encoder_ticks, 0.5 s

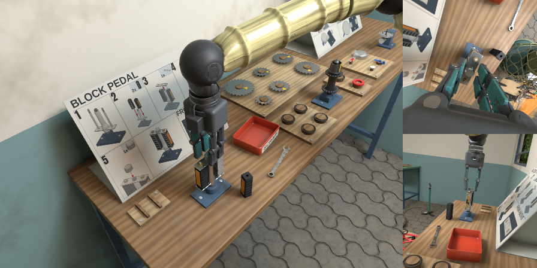R joints 132 39 57 101 120 82 156, 727 -181 157, -1 0 -100, -96 27 1, 29. Torso joints 487. Camera 525 294 667, 31 -68 -66, -93 -37 -6
3547,2494,2698,3197,3418,2977,3818,29,487

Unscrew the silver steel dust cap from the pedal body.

3524,2505,2733,3198,3399,2998,3600,11,486
